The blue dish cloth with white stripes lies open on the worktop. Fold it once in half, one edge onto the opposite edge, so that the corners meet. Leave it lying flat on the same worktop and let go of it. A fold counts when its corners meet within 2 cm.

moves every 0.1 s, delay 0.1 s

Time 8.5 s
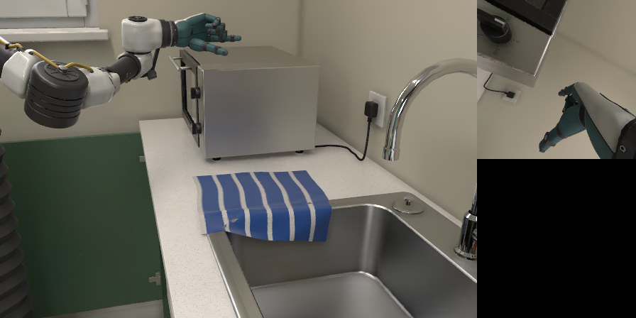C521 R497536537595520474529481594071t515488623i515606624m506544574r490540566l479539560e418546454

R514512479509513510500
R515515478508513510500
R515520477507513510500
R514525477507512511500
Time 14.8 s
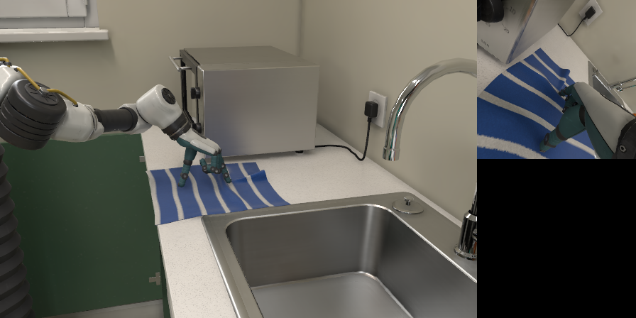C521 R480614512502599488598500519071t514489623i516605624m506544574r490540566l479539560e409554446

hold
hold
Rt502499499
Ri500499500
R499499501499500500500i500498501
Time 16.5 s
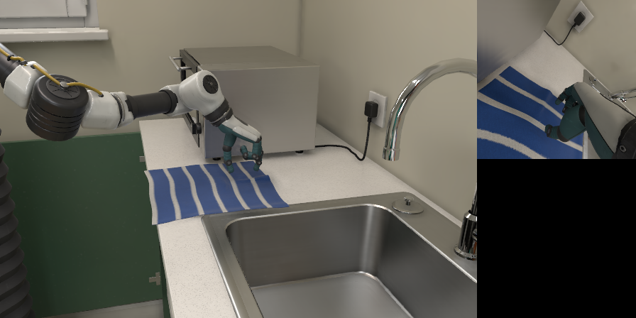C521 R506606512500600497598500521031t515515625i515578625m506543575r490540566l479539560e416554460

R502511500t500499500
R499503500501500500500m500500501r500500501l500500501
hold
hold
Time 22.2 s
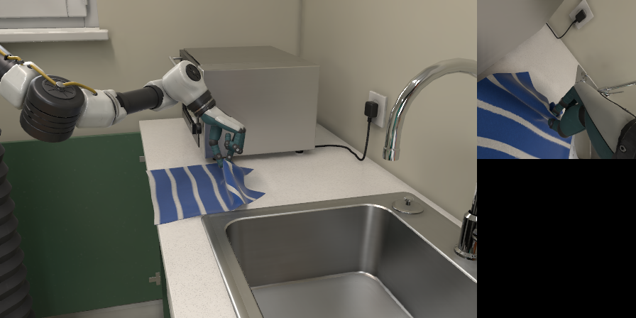C521 R493600509501597476599502515000t514529624i518543623m506545563r490543556l478542551e415553456

R457499494487504498500
R457505494489504497500
R459510493491502498500
R460516493494500499500
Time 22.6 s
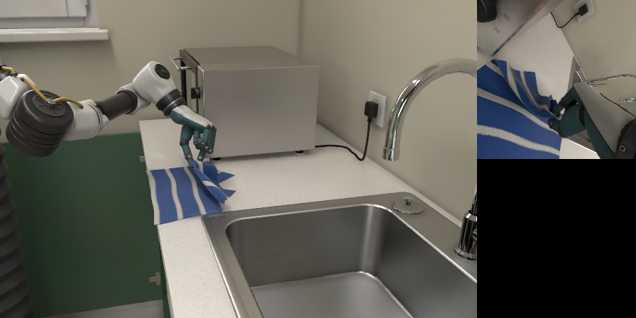C521 R476601506503592460600500509000t514529624i518543623m506545563r490543556l478542551e409560454

R468519494497498499500
R478520496500498500500
R488515498501498501500
R495507500
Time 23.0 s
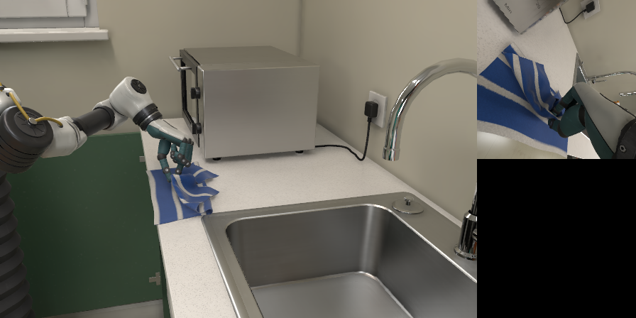C521 R465609503505590457599500512000t514529624i518543623m506545563r490543556l478542551e400567450

hold
hold
hold
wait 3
R500499502
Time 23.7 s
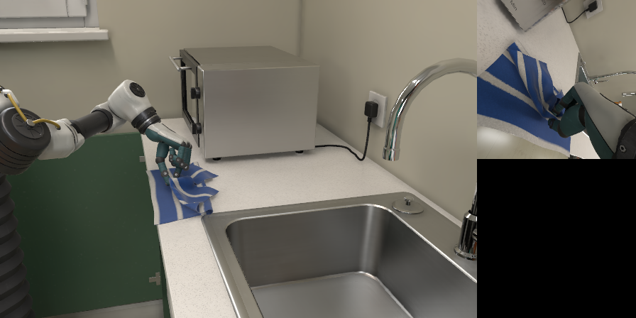C521 R464610503505590457599500512000t514529624i518543623m506545563r490543556l478542551e399567450

hold
hold
hold
R505492502
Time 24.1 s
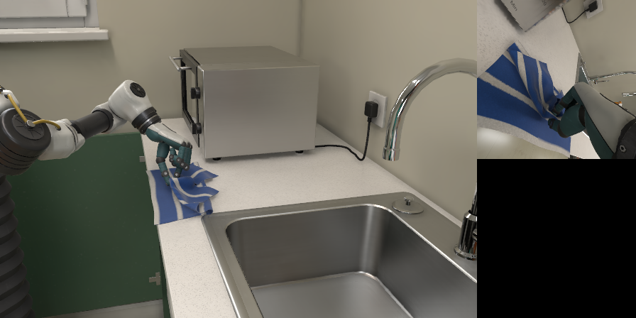C521 R464610504505590457599500512000t514529624i518543623m506545563r490543556l478542551e399568450

R512485502499501499500
R518482502
R521483503499502500500
R523484503501501501500
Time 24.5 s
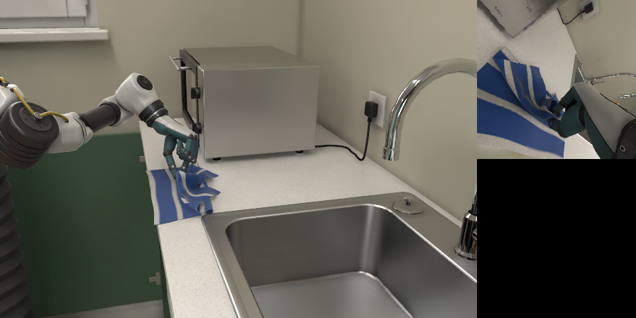C521 R470605504505590457599500511000t514529624i518543623m506545563r490543556l478542551e403565451

R524487503502500501500
R526490503504499501500
R526493504506498502500
R527496505507497502500
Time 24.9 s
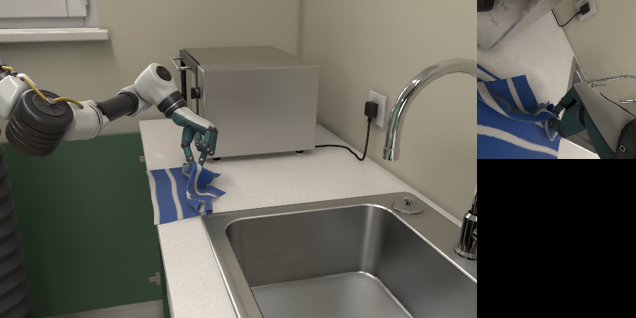C521 R481601505503592460599502511000t514529624i518543623m506545563r490543556l478542551e409560454

R526499505508496502500
R523500504509496501500
R518499503508497500500
R509499502
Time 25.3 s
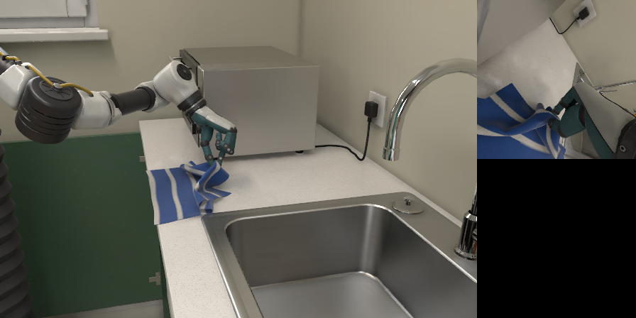C521 R491601507502596471599503517000t514529624i518543623m506545563r490543556l478542551e414554454

R502499502
hold
hold
hold
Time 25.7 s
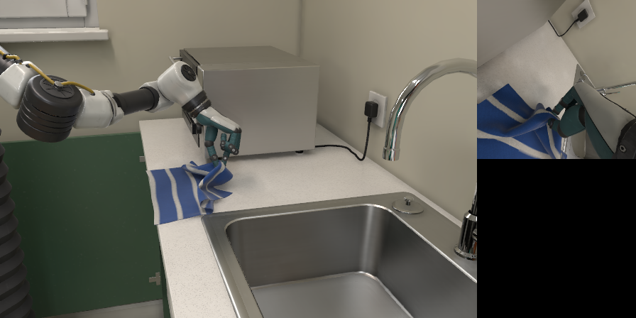C521 R493601508502596473598502517000t514529624i518543623m506545563r490543556l478542551e415553454

hold
hold
R499499500
hold
hold
R498498500
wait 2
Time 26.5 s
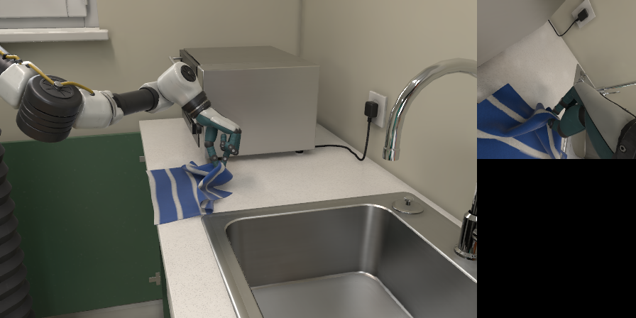C521 R493601508502596473598502517000t514529624i518543623m506545563r490543556l478542551e415553454

hold
R507502502504499500500
R514506503507499501500
R518508504509499501500
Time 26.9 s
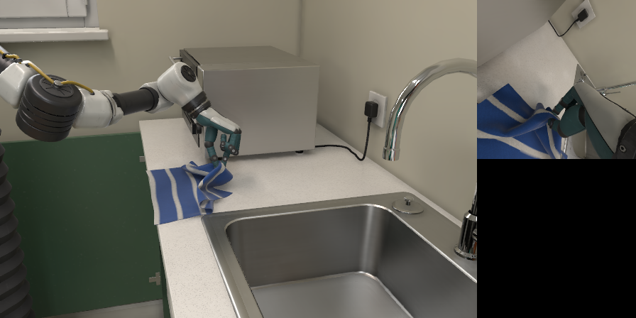C521 R494602508502597475598502518000t514529624i518543623m506545563r490543556l478542551e415552454

R519509505510499501500
R520508505511498501500
R520507504511498501500
R518505504509499500500
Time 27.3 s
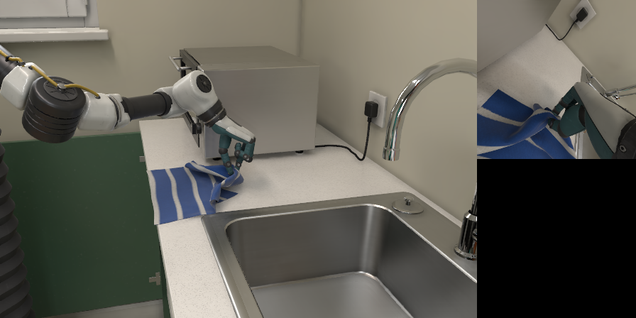C521 R502606510500599489598502520000t514529624i518543623m506545563r490543556l478542551e415554458

R515504504508499500500
R508502503
hold
hold
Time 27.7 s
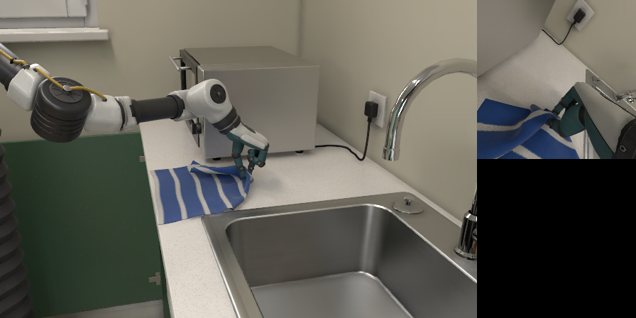C521 R509609512500600500598500522000t514529624i518543623m506545563r490543556l478542551e416556462

hold
hold
hold
R499497500
hold
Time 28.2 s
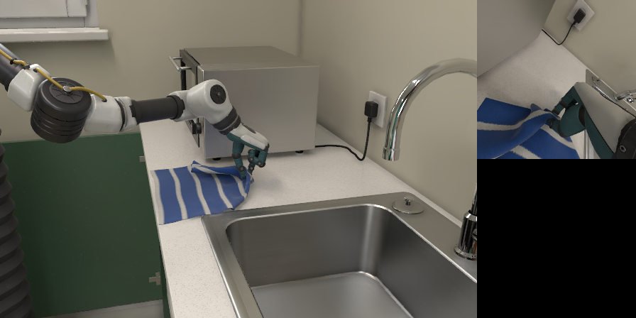C521 R509609512500600500598500522000t514529624i518543623m506545563r490543556l478542551e416556462

hold
hold
hold
R490491498496501500500
R482484497492501500500
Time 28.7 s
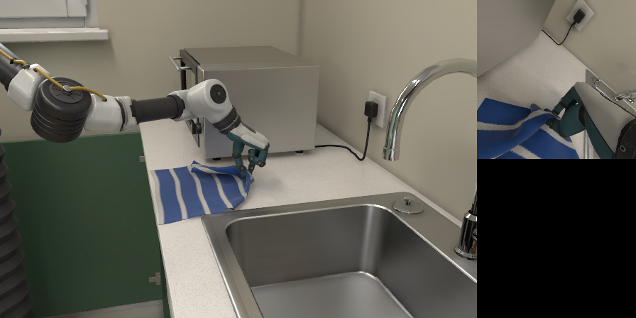C521 R509608512500600500598500522000t514529624i518543623m506545563r490543556l478542551e416556462

R475480495488502500500
R471481494486503500500
R468483494485504500500
R467488494484504499500
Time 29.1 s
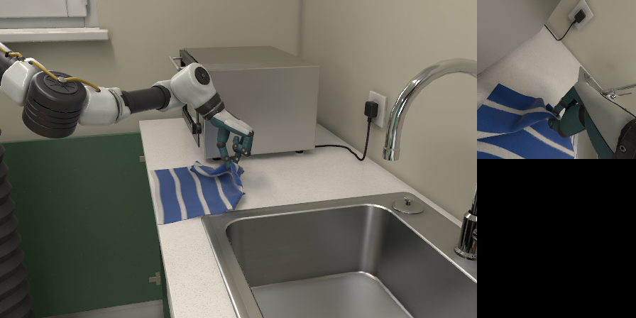C521 R498601509500598482598503518000t514529624i518543623m506545563r490543556l478542551e416551456

R466496493485503498500
R465503493487503498500
R467510493490501498500
R469516494493499498500
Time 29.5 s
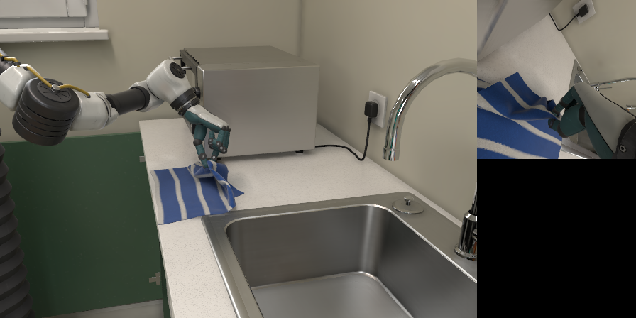C521 R485600505502593464599503513000t514529624i518543623m506545563r490543556l478542551e413554453

R476518495497497498500
R482517496499497499500
R491510498500498499500
hold
